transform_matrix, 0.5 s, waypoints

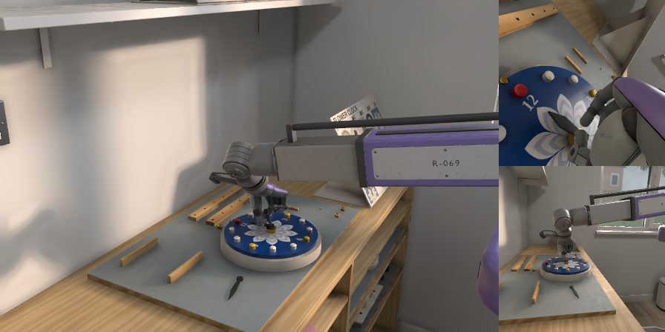R 664 -30 78, -14 -2 -99, 6 -100 1, 0, tips 17 37 104, 19 57 103, 7 33 77, -7 30 70, -17 31 62. Base. Camera 69 958 650, 52 -79 -34, -83 -55 1
matrix: 0.989 0.064 -0.136 0.664 0.062 -0.998 -0.015 -0.030 -0.137 0.007 -0.991 0.078; gripper: 0.000; thumb: 0.017 0.037 0.104; index: 0.019 0.057 0.103; middle: 0.007 0.033 0.077; ring: -0.007 0.030 0.070; little: -0.017 0.031 0.062
base: 0.000 0.000 0.000

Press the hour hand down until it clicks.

matrix: 0.998 0.063 -0.004 0.652 0.063 -0.998 -0.001 -0.031 -0.004 0.001 -1.000 0.081; thumb: 0.017 0.037 0.103; index: 0.019 0.059 0.104; middle: 0.007 0.035 0.083; ring: -0.009 0.031 0.077; little: -0.017 0.030 0.068
